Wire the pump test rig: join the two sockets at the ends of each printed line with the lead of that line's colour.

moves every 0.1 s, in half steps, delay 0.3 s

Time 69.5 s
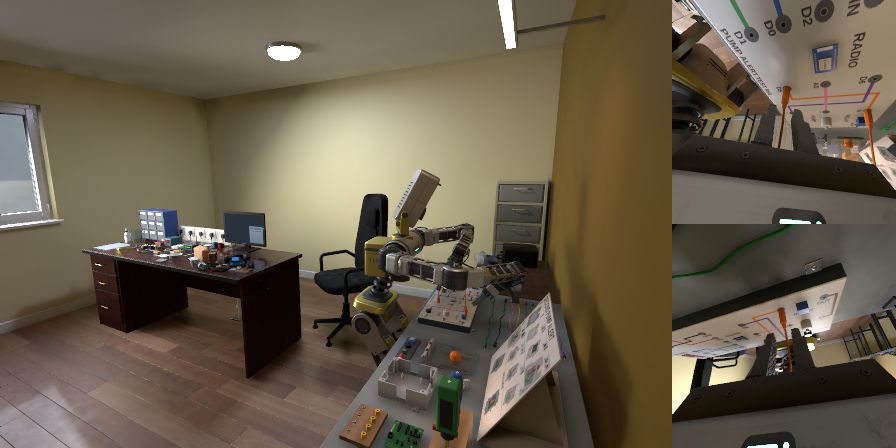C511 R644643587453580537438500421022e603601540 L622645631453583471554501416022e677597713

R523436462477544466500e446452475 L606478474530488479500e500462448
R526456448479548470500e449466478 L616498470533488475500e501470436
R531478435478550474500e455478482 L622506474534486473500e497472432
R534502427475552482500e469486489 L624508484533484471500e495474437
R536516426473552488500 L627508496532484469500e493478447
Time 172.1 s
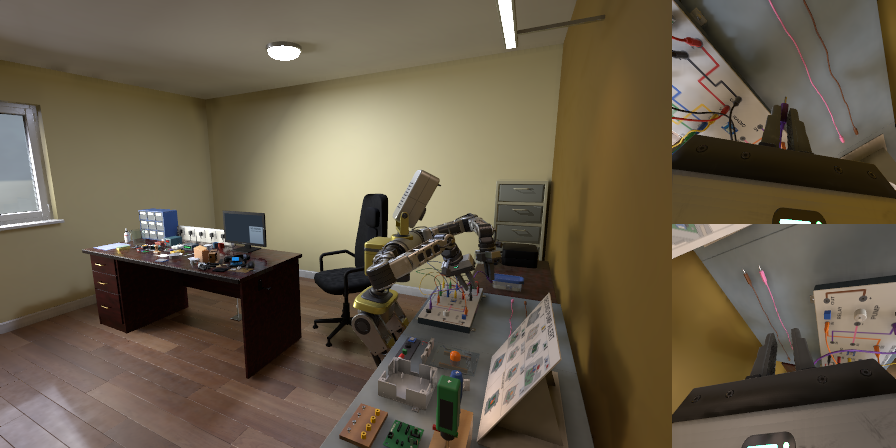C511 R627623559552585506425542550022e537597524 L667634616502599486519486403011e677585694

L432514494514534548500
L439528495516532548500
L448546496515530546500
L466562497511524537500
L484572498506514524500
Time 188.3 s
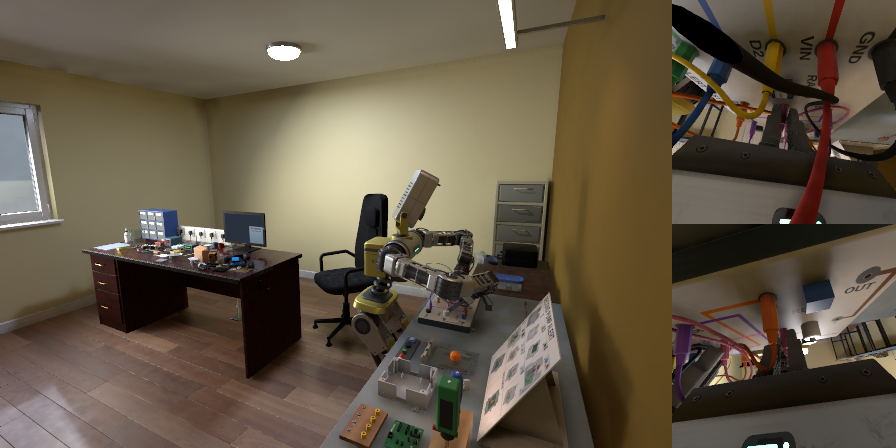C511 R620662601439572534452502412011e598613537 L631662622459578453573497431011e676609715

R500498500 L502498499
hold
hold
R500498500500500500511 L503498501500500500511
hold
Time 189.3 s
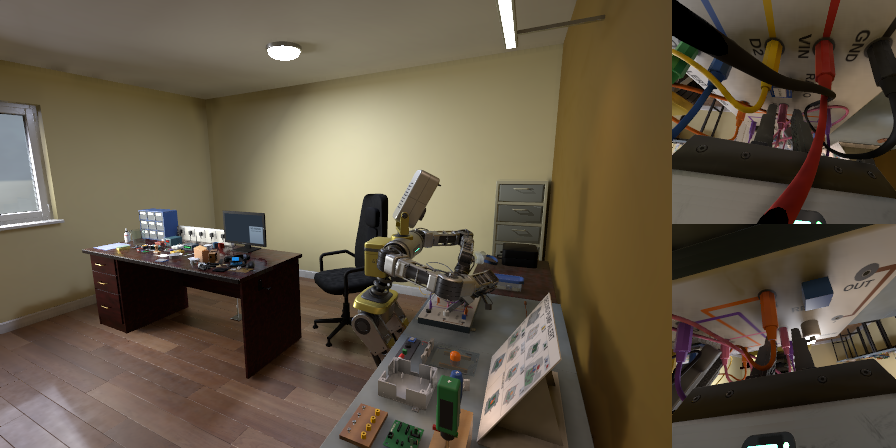C511 R620662601440573534452501412022e598613537 L632662622460580455573497431022e677608715

R529458486 L515462520
R533440481498504496500 L518446523501500497500
R532422482488514481500e491444489 L521428524504496490500e489452526
R530412479476526469500e472422481 L524416520508492479500e492434512
R533422466473534462500 L541414515513490470500e493430494
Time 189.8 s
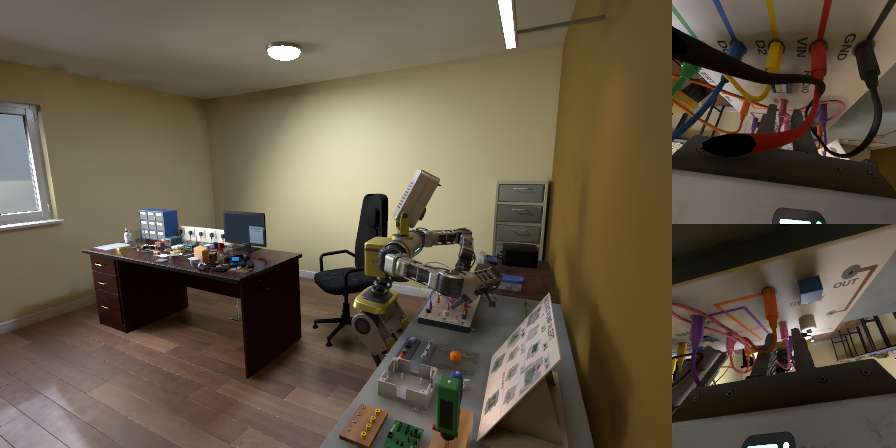C511 R625655598440573534452501412022e599608538 L634656625460580455573497431022e675605720

R541444452473538462500 L566426511518488462500e495432483
R547468441474540463500 L595456503522484456500e497440473
R550484438475542463500 L613482500524482455500
R552496432474544465500 L621498498528482458500
R552500428474546470500 L623504498531484461500
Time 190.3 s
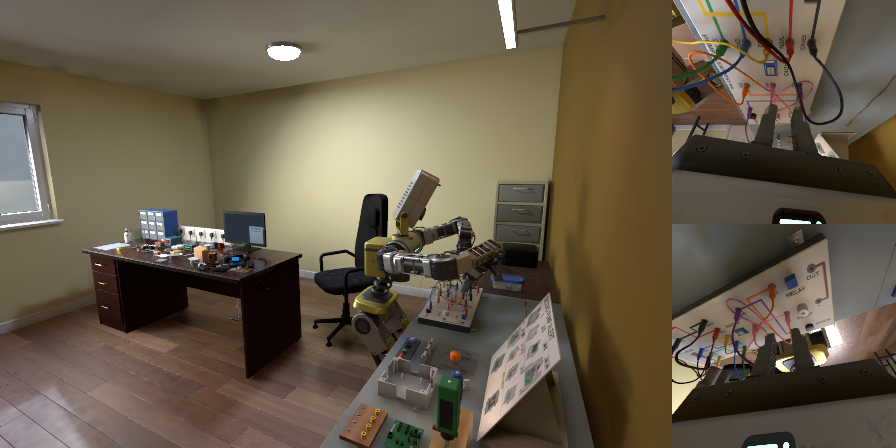C511 R635636589475593527430502429022e589591532 L647635630487592462576485437022e673587719

R554502427473548477500e486482497 L623508498535484465500e505472435
R556504426471550484500e503478507 L620506497538484471500e504474427
R555502425466552493500 L617506498541484478500e503484420
R555504425464550498500 L615510499542484486500e502494412
R554514427461548506500 L610520499543484493500e501508406
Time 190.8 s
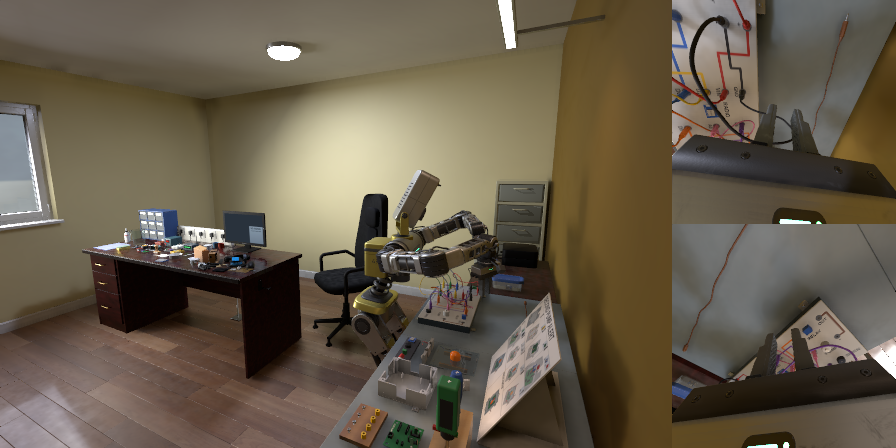C511 R651635568511599502406511468022e583587530 L682634629527596495579475443022e674579704

R549526431461546510500 L603536497542486495500e499524400
R544544440460544513500 L588558497540488498500e496542398
R539562449458540514500 L571574498537488500500e492558399
R529574461460536513500 L549578499530490500500
R519574474465528510500 L532574499522494500500
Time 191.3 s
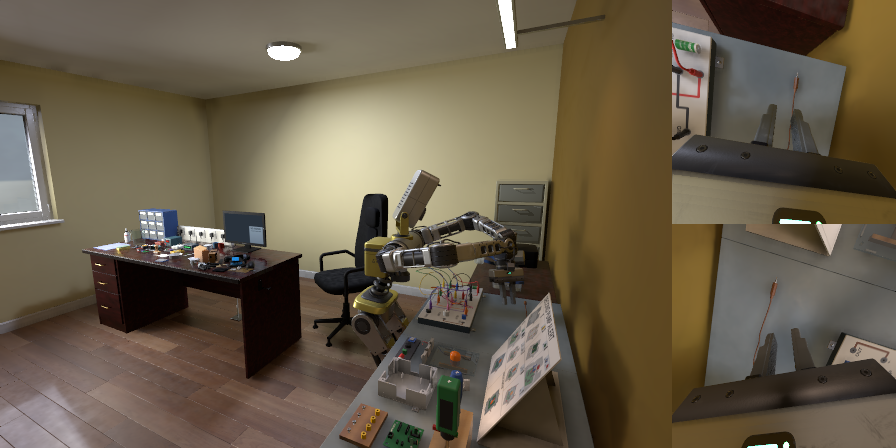C511 R663639550501595468400503506022e599584541 L708639629531589532585489448022e674583678

R513564484476518506500 L522562500513496499500
R509548490486508504500 L515548500508498499500
R502526495 L506526499
hold
R500500500500500500500
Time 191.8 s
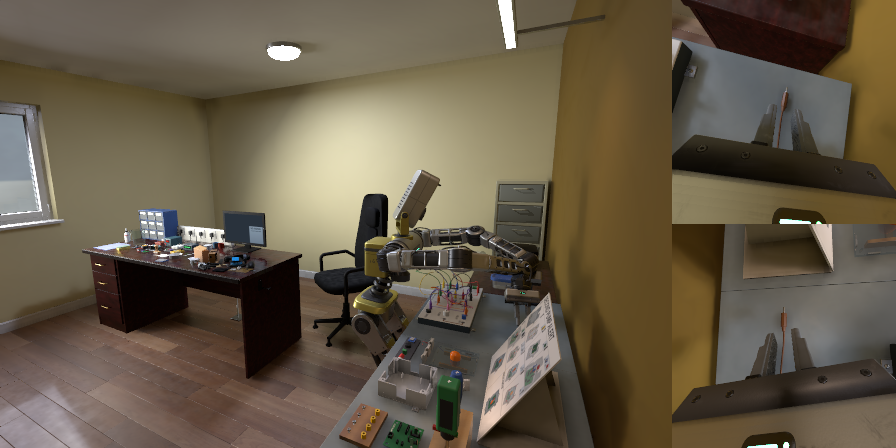C511 R670656542481581444405500532022e614595553 L719657629528580553589500454022e671597662

hold
hold
R495512493494502502507 L505512507507500497504
R490524482484502504500 L508524514514500492500
R490534476479502507500 L510536518519500490500
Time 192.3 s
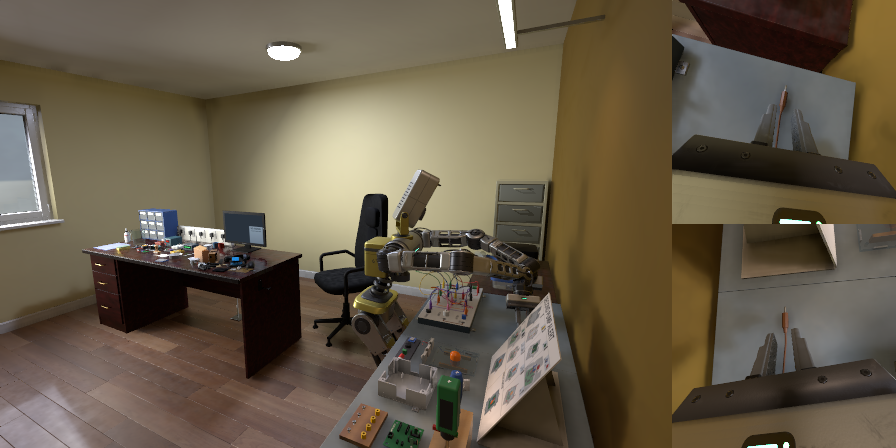C511 R670659541480580443405500532022e614596553 L719659629528580553588500453022e671598662

R489534474477502508500 L511536521521500489500
R490532476480502509500 L510534519519500490500
R493530479482500508500 L510528518518500490500
R494524485484500504500 L506522515514500492500
R495516489488500503500 L505514511510500493500
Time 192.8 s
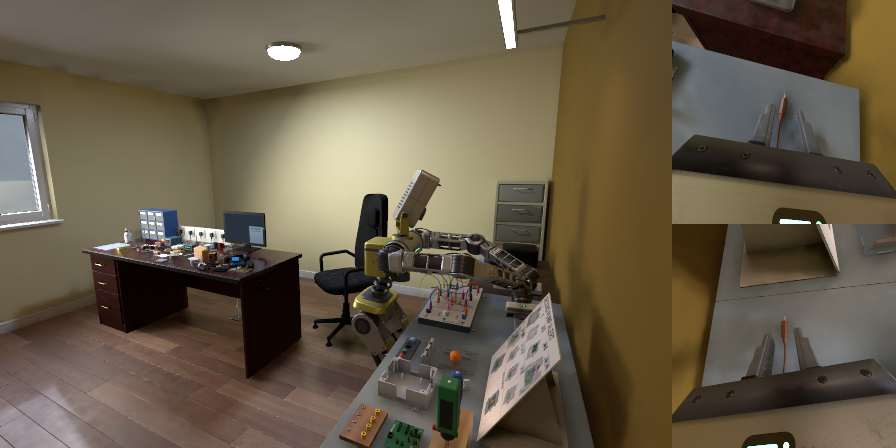C511 R667667535474567431406500535029e617602557 L722667633534567566589500453026e669607656

R497508493 L502506506
L501502502
R500500500
hold
R501500502500500500471 L500500500500500500474
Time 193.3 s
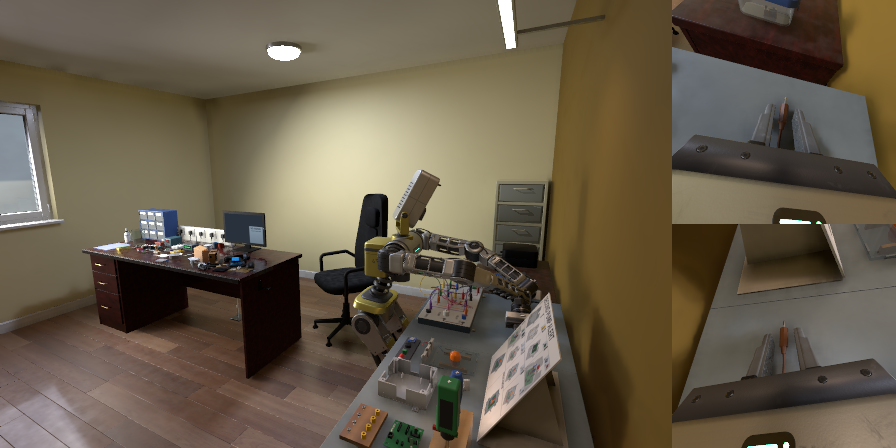C511 R666670532473560425406500534029e618606559 L723670636537560571589500453026e667611654

R500500500
hold
hold
hold
hold
